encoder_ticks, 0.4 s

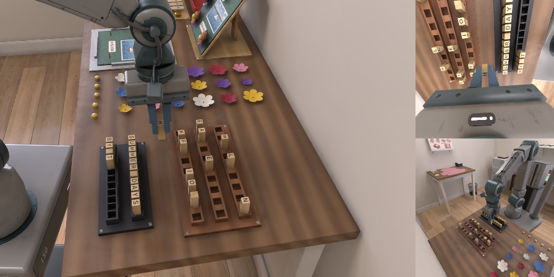R joints 8 -1 22 119 0 61 -87, 411 86 109, 1 0 -100, -98 -19 -1, 13. Torso joints 316. Camera 495 -490 611, 1 73 -68, 100 1 3
2140,2039,2297,3405,2048,2740,1055,13,316

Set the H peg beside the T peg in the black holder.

2162,1878,2231,3559,2098,2745,938,0,316
